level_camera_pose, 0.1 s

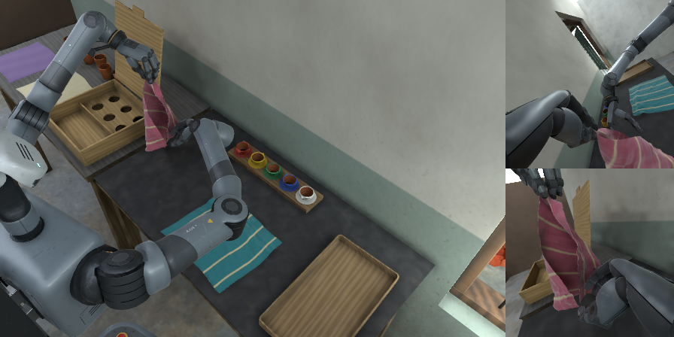R -267 990 1066, -78 62 -5, -6 1 100, 31, tips 17 23 124, 26 71 125, 6 72 125, -15 72 121. L -332 793 1138, 28 95 -9, -91 30 30, 0, tips 15 -40 124, 24 -49 125, 6 -48 125, -13 -47 121. Base. Camera 1945, 0 73 68, 100 0 0
R433748516422562495494501600031t500500500i500500500m500500500r500500500 L417698535528595491409530530000t500500500i500500500m500500500r500500500 B500500500

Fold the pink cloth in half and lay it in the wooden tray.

R430748517422562494493501600028t500499500i500500499m500499500 L417698534t505476490i499513494m500507496
